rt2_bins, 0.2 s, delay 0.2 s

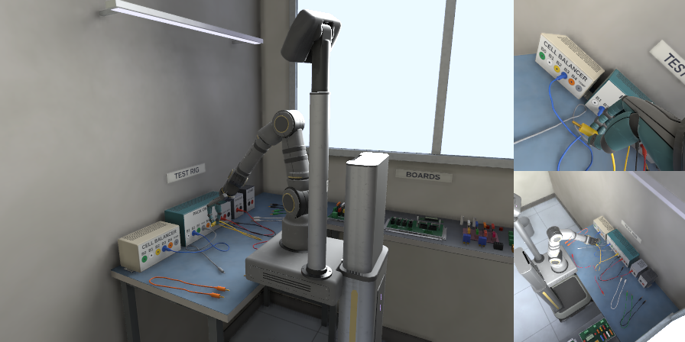R 440 1 131, -3 11 -99, 100 -2 -3, 6, tips 9 28 105, 17 46 106, 3 47 105. Base. Camera -370 996 625, 51 -83 -22, -86 -51 -2

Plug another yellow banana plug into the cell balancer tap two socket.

0 126 128 129 128 128 128 255 128 128 128 128 128 128 128 128 128 127 128 128
